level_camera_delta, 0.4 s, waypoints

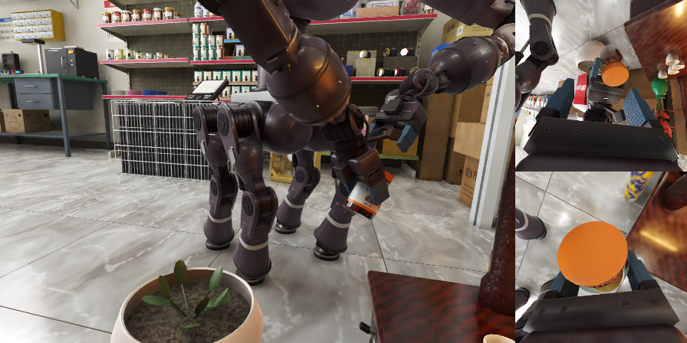R 249 173 642, 45 88 17, 37 -1 -93, 71. L 312 69 717, -52 79 -32, 52 -1 -85, 79. Camera 536, 0 20 98, 100 -2 0

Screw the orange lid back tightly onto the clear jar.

R510527412507538469483 L511485506501500501500
